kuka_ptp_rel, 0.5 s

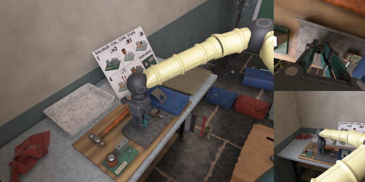R joints 107 20 73 107 102 75 -125, 647 96 59, 0 0 -100, 47 -88 0, 20. Torso joints 524. Camera 100 297 718, 74 -26 -62, -39 -92 -8

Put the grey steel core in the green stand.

PTP_REL {A1 2.64, A2 -6.08, A3 2.92, A4 2.53, A5 2.91, A6 0.32, A7 8.29}
GRIP(0.0)
